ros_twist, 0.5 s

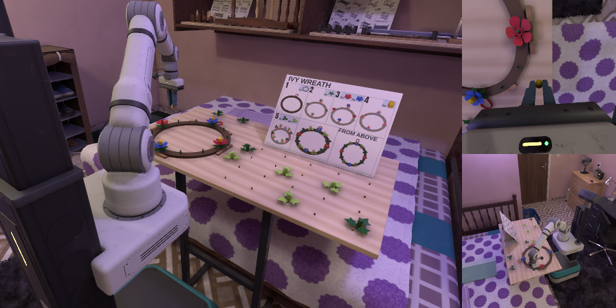R 589 359 104, 1 0 -100, 0 100 0, 14. Base. Camera -304 -523 506, 75 46 -47, 54 -84 4

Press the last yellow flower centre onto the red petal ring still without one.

twist: {linear: {x: -0.169, y: -0.053, z: -0.007}, angular: {x: 0.00, y: 0.00, z: 0.00}}
gripper: {position: 0.007}
cmd_vel: {linear: {x: 0.000, y: 0.000}, angular: {z: 0.000}}
